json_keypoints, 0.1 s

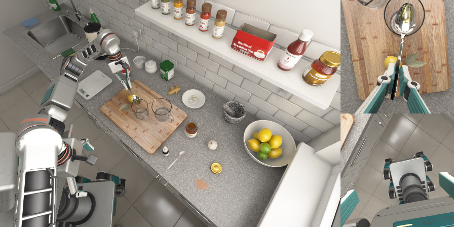R 339 54 302, 0 0 -100, 0 -100 0, 144. L 431 540 183, 11 -15 -98, -90 -44 -3, 10. Camera 632 -123 937, 2 52 -85, 100 -8 -2
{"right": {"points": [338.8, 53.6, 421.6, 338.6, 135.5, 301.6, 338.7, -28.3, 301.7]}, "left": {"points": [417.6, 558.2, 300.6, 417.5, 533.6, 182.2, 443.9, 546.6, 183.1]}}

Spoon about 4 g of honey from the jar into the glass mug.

{"right": {"points": [338.9, 53.3, 421.5, 338.7, 135.3, 301.5, 338.7, -28.7, 301.5]}, "left": {"points": [425.6, 541.7, 311.3, 423.9, 531.5, 191.3, 442.4, 540.2, 192.0]}}
